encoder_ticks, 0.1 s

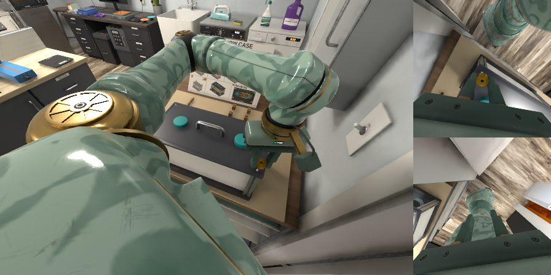R joints 120 37 -82 136 157 -111 146, 262 -122 1187, 0 0 -100, -17 -99 0, 38. L joints 91 48 -79 136 134 -120 4, 319 166 1078, 0 -1 -100, -82 57 0, 25. Torso joints 379. Base. Head 57 49. Camera 94 65 1412, 35 55 -76, 84 -54 0
3414,2474,1114,3599,3832,783,3714,38,3083,2589,1145,3599,3577,688,2099,25,379,0,0,2048,2699,2610

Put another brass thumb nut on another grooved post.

3414,2474,1114,3599,3832,783,3714,38,3071,2589,1143,3599,3561,691,2095,0,379,0,0,2048,2698,2609
